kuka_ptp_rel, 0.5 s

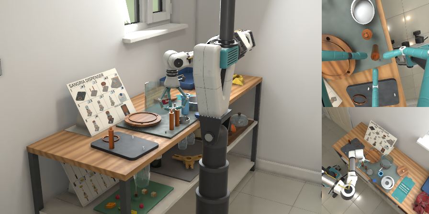R joints 53 84 -72 128 75 -77 -84, 401 -412 108, 0 0 -100, -63 78 0, 42, tips 0 -27 168, 24 13 167, -24 14 168. Torso joints 453. Base. Camera -539 1436 846, 45 -83 -32, -88 -48 -1

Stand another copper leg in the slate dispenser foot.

PTP_REL {A1 -3.59, A2 -2.24, A3 -2.11, A4 -3.09, A5 -4.08, A6 4.09, A7 0.18}
GRIP(41.8)
